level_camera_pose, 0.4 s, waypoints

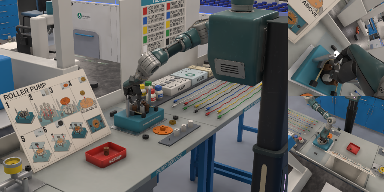R -44 648 1765, 15 97 20, -81 1 59, 13, tips 15 27 124, 16 67 125, 6 43 74, -9 40 66, -21 39 59. Base. Camera 768, 0 33 94, 100 0 0
R489662691515597520419501559013t500500500i500500500m500500500r500500500l500500500 B500500500

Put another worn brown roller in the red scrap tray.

R489668691515597520419501559013
